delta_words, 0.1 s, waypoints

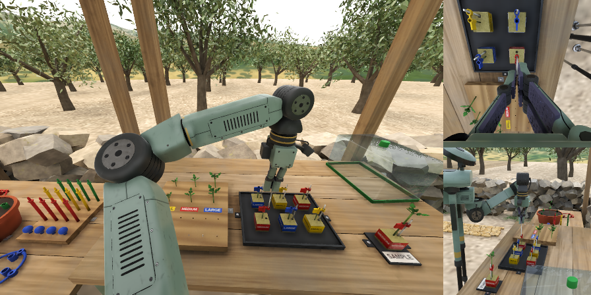R 149 307 346, -3 100 0, -4 0 -100, 2. Base. Camera 479, 0 46 89, 100 0 0

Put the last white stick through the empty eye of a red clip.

R down 55 tipleft 1 close 2 B500500500
